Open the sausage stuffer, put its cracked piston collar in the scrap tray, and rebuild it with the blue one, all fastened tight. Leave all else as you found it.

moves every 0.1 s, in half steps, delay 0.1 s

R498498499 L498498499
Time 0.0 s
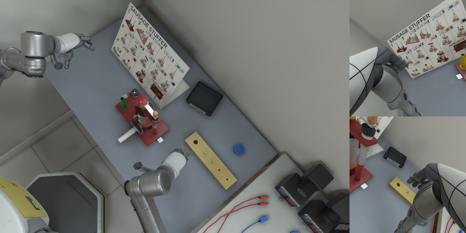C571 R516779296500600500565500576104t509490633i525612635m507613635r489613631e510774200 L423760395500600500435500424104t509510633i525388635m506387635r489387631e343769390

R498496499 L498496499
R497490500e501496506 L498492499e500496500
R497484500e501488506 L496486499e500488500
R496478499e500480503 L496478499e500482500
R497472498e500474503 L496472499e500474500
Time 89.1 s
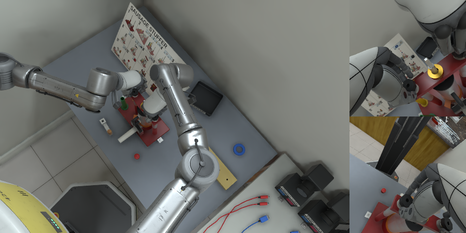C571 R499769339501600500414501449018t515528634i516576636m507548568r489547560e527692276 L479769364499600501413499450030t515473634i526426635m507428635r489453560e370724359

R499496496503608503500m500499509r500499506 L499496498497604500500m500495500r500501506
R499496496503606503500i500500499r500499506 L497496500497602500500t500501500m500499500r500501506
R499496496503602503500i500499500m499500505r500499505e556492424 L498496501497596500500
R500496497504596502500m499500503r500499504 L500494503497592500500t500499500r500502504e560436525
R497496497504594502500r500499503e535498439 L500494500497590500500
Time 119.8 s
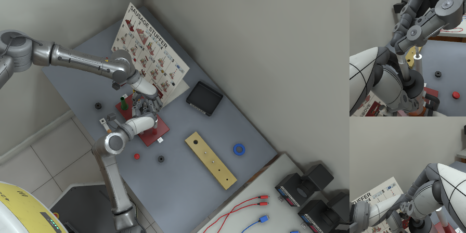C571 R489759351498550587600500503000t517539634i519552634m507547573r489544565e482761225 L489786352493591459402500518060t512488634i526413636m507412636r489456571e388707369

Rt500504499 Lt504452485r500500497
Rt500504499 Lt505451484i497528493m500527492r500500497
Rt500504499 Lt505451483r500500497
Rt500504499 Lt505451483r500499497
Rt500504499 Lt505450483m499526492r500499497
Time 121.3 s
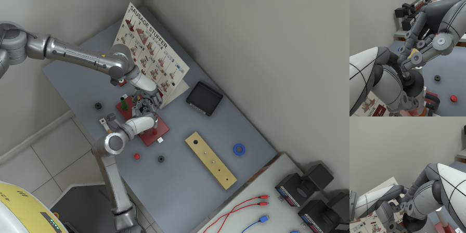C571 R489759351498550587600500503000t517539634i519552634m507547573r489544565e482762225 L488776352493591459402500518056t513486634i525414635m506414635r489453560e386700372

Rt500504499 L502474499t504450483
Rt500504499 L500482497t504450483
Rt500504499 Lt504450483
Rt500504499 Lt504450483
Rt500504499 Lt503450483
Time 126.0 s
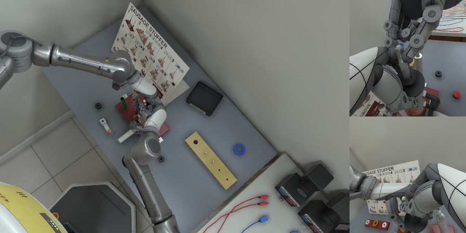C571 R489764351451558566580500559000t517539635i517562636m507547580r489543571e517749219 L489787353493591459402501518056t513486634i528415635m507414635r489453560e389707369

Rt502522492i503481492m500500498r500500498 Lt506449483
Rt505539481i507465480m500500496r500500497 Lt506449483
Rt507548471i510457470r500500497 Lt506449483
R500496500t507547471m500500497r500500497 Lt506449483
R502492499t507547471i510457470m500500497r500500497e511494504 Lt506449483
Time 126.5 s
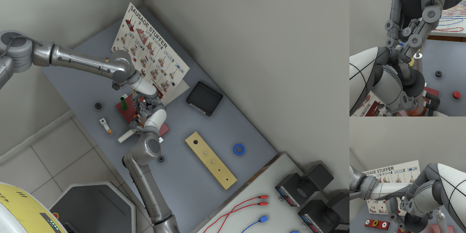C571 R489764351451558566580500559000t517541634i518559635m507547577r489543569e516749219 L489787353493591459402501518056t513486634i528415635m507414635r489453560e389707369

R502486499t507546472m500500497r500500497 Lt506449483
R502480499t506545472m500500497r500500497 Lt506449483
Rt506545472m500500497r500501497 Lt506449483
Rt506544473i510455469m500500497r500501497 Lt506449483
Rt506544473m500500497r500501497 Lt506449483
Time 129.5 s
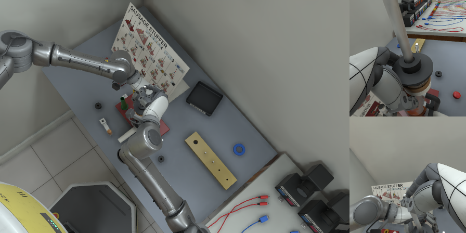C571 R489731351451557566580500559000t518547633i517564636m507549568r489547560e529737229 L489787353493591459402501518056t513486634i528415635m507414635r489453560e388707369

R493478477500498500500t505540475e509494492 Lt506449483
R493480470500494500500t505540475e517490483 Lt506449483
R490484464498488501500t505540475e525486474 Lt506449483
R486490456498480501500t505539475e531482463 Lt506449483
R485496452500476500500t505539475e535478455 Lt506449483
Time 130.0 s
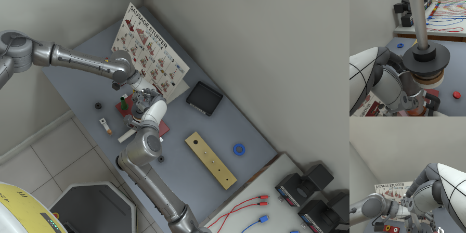C571 R487727344449558564578500563000t518548632i517565636m507549568r489547560e533735225 L489787353493591459402501518056t513486634i528415635m507414635r489453560e388707369

R486498449500474500500t505539475e537474450 Lt506449483
R485498452501474502500t505539475e535470452 Lt506449483
R486498456501476502500t505539475e532468457 Lt506449483
R488498461498478501500t505539475e528468465 Lt506449483
R487498466498482501500t505539475e522472473 Lt506449483
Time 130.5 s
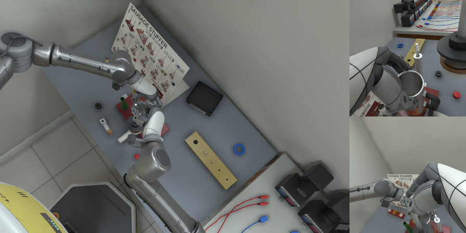C571 R483726331436557551562500578000t518548632i517565636m507549568r489547560e541729213 L489787353493591459402501518056t513486634i528415635m507414635r489453560e388707369

R491498474500486500500t505539475e519476479 Lt506449483
R493498482500490500500t505539475i511450467e515482487 Lt506449483
R495498488500494500500t505539475e510486494 Lt506449483
R496498493500496500500t505539475e506490498 Lt506449483
Rt505539475e504492499 Lt506449483
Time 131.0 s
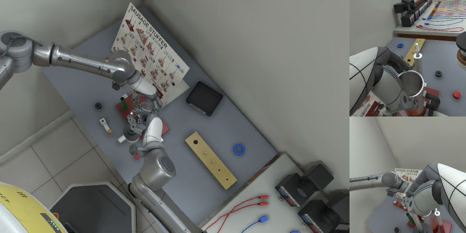C571 R480726324430557544553500585000t518548632i517565636m507549568r489547560e545724208 L489787353493591459402501518056t513486634i528415635m507414635r489453560e388707369

Rt505539475 Lt506449483
Rt505539475 Lt506449483
Rt505539475 Lt506449483
Rt505539475 Lt506449483
Rt504536478i510453471 Lt506449483
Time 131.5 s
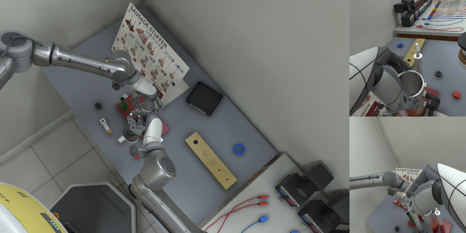C571 R480726324430557543552500585000t518548632i517565636m507549568r489547560e545723207 L489787353493591459402501518056t513486634i528415635m507414635r489453560e388707369

Rt503531483i509457476m500500499 Lt506449483
Rt503528486i508460480 Lt506449483
Rt502525488i507463482 Lt506449483
Rt502525488i507465483 Lt506449483
Rt502525488i506468485 Lt506449483
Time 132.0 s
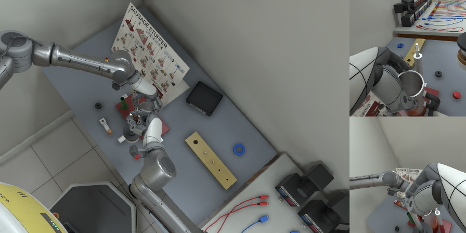C571 R480726324430557543552500585000t518545634i517563636m507549567r489547560e545723207 L489787353493591459402501518056t513486634i528415635m507414635r489453560e388707369

Rt502525488i506470485 Lt506449483
Rt502524489i505471487 L493514495t506449483
Rt502524489 L493502495t506449483
Rt502524489i505472487 L493482495t506449483
Rt502523490 L495450494t506449483
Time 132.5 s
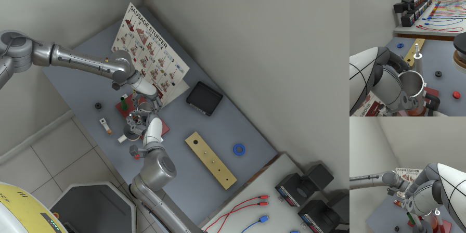C571 R480726324430557543552500585000t518544634i518562636m507549567r489547560e545723207 L489787352493591459402500518056t513486634i528415635m507414635r489453560e388707369

Rt502523490 L497418497t506449482
Rt502524490 L496400495t506449482e490442522
Rt503524489i505473488 L497390497t506449483e493436522
Rt503524489 L499388498t506449483e493438519
Rt503525489 L502390499t506449483e495442515
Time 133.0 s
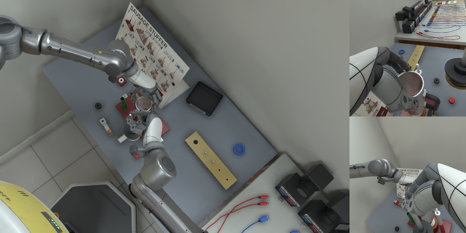C571 R480726324430557543552500585000t517544634i517562636m507549567r489547560e545723207 L488767352493591459402500518056t513486634i527415636m507414635r489453560e383694374

Rt503524489 L499392498t506448482e495444512
Rt503524489 L499392498t505448482e498446510
Rt503524489 L497396497t505448482e497446508
Rt503524489 L496404498498498501500t505449483
Rt503524489 L490426503500496500500t505449482
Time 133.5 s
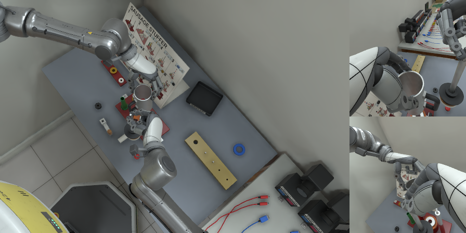C571 R480726324430557543552500585000t517544634i517562636m507549567r489547560e545723207 L488736352493591459402500518056t513486634i527415636m507414635r489453560e380676378

Rt503524489 L479450510500496500500t505448482
Rt503524489 L458476525498494501500t505448483
Rt503524489 L437490540498494501500t505449483
Rt503524489 L419498550500492500500t505449483
Rt503524489 L410498555500492500500t505448482e421490491
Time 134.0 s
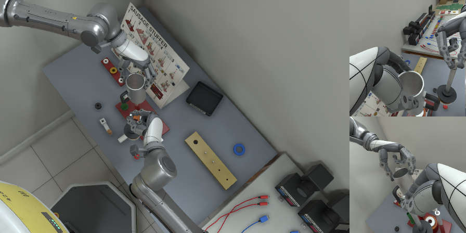C571 R480726324430557543552500585000t517544634i517562636m507549567r489547560e545723207 L478727359495591459401500513056t513486634i527415636m507414635r489453560e366671377

Rt503524489 L406498556500492500500t505448482e422484488
Rt503524489 L409498557500492500500t505448482e427482486
Rt503524489 L409498557500492503500t505448483
Rt503524489 L410496558500492503500t505448483
Rt503524489 L410500555498492501500t505448482
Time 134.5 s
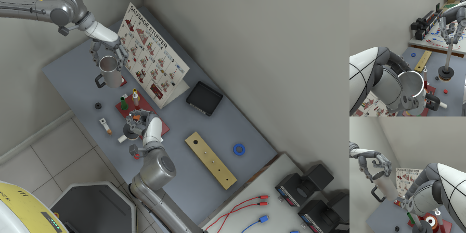C571 R480726324430557543552500585000t517544634i517562636m507549567r489547560e545723207 L456727373498591459400500505056t513486634i527415636m507414635r489453560e349667374

Rt503524489i505474488 L409504557500490500500t505448482
Rt503524489 L413518555500490500500t505448482
Rt503524489 L419536550501490502500t505449483e466502484
Rt503524489 L433558541500488503500t505448482e478512490
Rt503524489 L448576531500488503500t505448482e489522496
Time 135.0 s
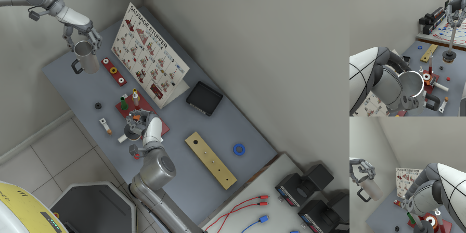C571 R480726324430557543552500585000t517544634i517562636m507549567r489547560e545723207 L433732389502591458400501496056t513486634i527415636m507414635r489453560e334665368

Rt503524489 L466594519501490502500t505448483e503540500
Rt503524489 L482600507500490500500t505449483e507550502
Rt504524489 L492604499500490500500t505449482e514558504
Rt504524489 L497604497503490500500t505448482e521560506
Rt504524489 L502604496503492500500t505448483e521558503
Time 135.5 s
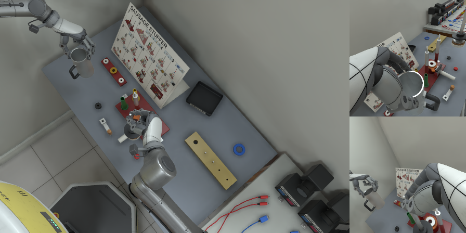C571 R480726324430557543552500585000t517544634i517562636m507549567r489547560e545723207 L425757394506590458401500486056t513486634i527415636m507414635r489453560e333675367

Rt504524489 L500602494503492500500t505448483e527566504
Rt504524489 L499604496501490502500t505449483e526568499
Rt504524489 L500600497501490502500t505448482e529568497
Rt504524489 L502592496502492499500t505448482i496527493e530568495
Rt504524489 L500580494502494499500t505448483e529562494
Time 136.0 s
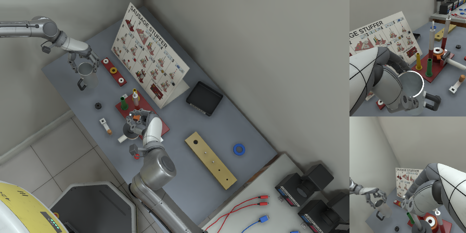C571 R480726324430557543552500585000t517544634i517562636m507549567r489547560e545723207 L425785394509591459402499478056t513486634i527415636m507414635r489453560e338692367

L499562496t505449483e523548493
L500546497t504448483
L500528497501498502500t504448483
L500516497t504448483
L500504497t504448483
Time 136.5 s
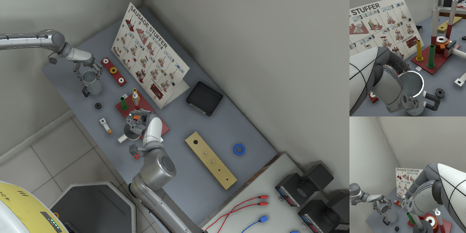C571 R480726324430557543552500585000t517544634i517562636m507549567r489547560e545723207 L425802394510591459403500475056t513487634i527415635m507414635r489453560e343703365

L500498497t504448483
Lt504448483i497527494
Lt504448483
L500498497t502462491i498519496m500518495
R500498497500504500500 Lt500489499i499506499m500506499
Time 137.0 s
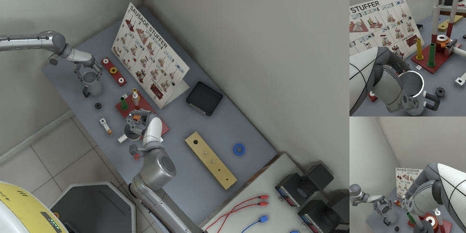C571 R480726324430557543552500585000t517544634i517562636m507549567r489547560e545723207 L425803394510591459403500475056t513487634i527415636m507414635r489453560e343704364

R500498497500508500500 Lt500501500i499500500m499500500
R500500497502514499500 Li499499500m499499500
R501502502504518499500 L500494497t500499500i500499500m500499500
R502508509504522499500 L500492497t500499500i500498500m500499500
R503512513502522499500 L500488497t500501499i500496500m500497500
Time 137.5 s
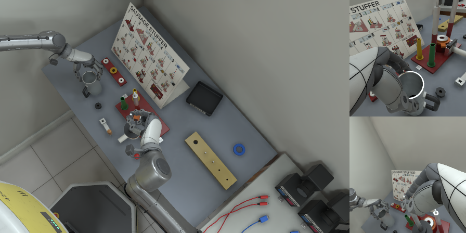C571 R480727325435557550560499580000t517544634i517562636m507549567r489547560e541729208 L425803394510591459403500475061t512490634i527414635m506413635r489453560e343704364

R504522520502522499500 L500478497t499504499i500493500m500492500r500502504
R508526528504522499500 L500462497t499506500i499491500m500489500r500501505
R510528533504520499500e458536525 L500438497t499506500i499490500m500489500r500501506
R512528539502516499500e468524527 L500416497t499504500i499493500m500492500r500501506
R515532542502512499500e474518528 L500400497i500497500m500497500r500501505
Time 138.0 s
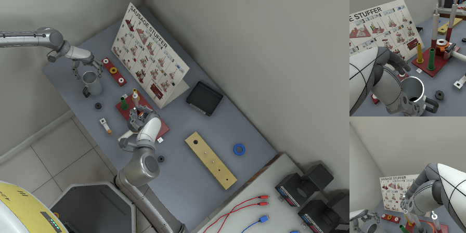C571 R482733333446556563574497567000t518544634i517562636m507549567r489547560e529741212 L425795394510591460403500475077t511495634i526403636m506402635r489455565e340698365

R517536541e478514524 L499392496i500501500m500501500r500502504
R515540540502504499500e483512520 L500388497
R516538537e484508519 L502388496t501496501r500501502
R513540531e485508516 L502396496t501492501i500504500m500505500
R511542525e485508510 L500410497t502489501i500507500m500508500
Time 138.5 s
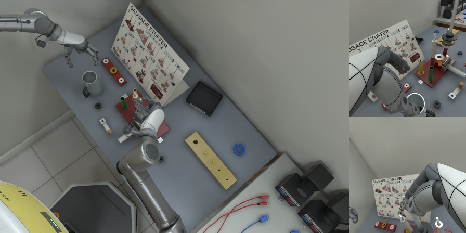C571 R486744345450556566578496562000t518544634i517562636m507549567r489547560e524745218 L425767394510591460403500475080t511496633i526401636m506400635r489457571e332679366

R507540518e485510507 L500434497t502489500i500510500m500510500
R505536512e485510505 L500456497t502491500i500511500m500511500
R505534506 L500478497t501491500i500511500m500511500
R504528502 Lt501491500i500511500m500511500
R503522500 Lt501491500i500511500m500511500
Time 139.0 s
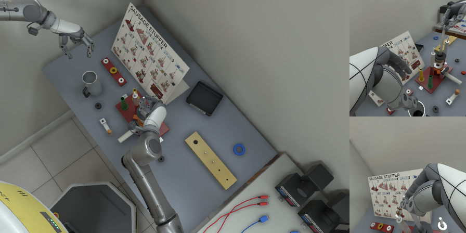C571 R488755350450556566578496562000t518544634i517562636m507549567r489547560e520747219 L425752394510591460403500475051t513482634i526415636m506414635r489457572e329670365

R502516499 Lt502491500i500511500m500511500
R500512497 Lt501492500i500506500m500510500
R499508496 Lt501497500i500506500m500505500
Lt501497500m500504500
R500500497 Lt501490497i499507498m500504498r500500498
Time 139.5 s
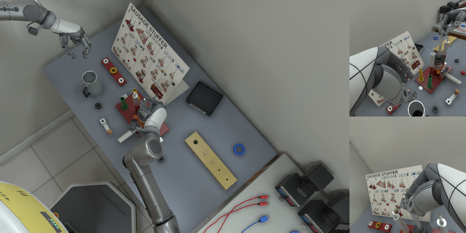C571 R489760351451556566578496562000t517544634i517562636m507549567r489547560e517749218 L425752394510591459403500475024t515469634i526429636m506430635r489457572e329670365

Lt500499500i500501500m500501500r501500500
Rt505525489i504475489 Lt500501500
Lt499504501r500500501
Li500499500
Ri502474488
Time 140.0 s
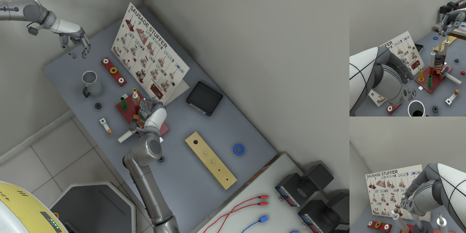C571 R489760351451556566578496562000t518545634i520563636m507549567r489547560e517749218 L425752394510591459403500475020t516467634i526432636m506431635r490457571e329670365

hold
R500496494
R501494492t507525488i505475489
Rt506525488 L499496496
R502496496t506524489
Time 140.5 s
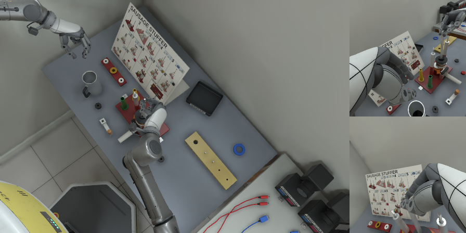C571 R489760351451556566578496562000t518544634i517563636m507549567r489547560e517749217 L425752394510591459403500475020t516468634i526431635m506431635r489457572e329670365

hold
hold
Rt506524489
R500498497
hold
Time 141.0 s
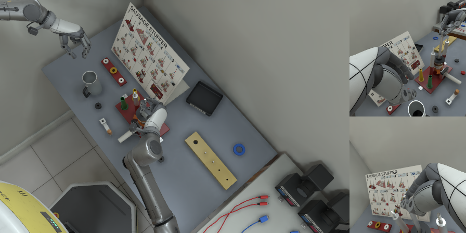C571 R489760351451556566578495562000t518545634i517563636m507549567r489547560e517749217 L425752394510591459403500475020t516468634i526431635m506431635r489457572e329670365

hold
R503498497t506524489
R502500499
R502500499
R502500499
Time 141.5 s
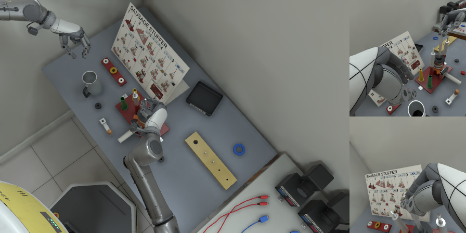C571 R489760351451556566578495562000t518545634i517563636m507549567r489547560e517749218 L425752394510591459403500475020t516468634i526431635m506431635r489457572e329670365

R503500497
R503500497t506524489
R503500497t506524489
Rt506524489
R500500497t506524489
